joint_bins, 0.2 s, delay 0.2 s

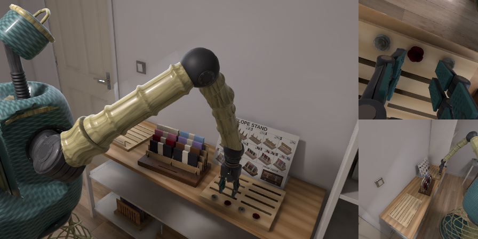R joints 133 27 -3 104 -34 -28 -9, 701 -441 888, 3 1 -100, -29 96 0, 48. Torso joints 684. Base. Camera -136 -992 1744, 61 65 -45, 74 -67 3

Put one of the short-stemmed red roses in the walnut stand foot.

127 128 128 128 128 129 128 109 128 128 128 128
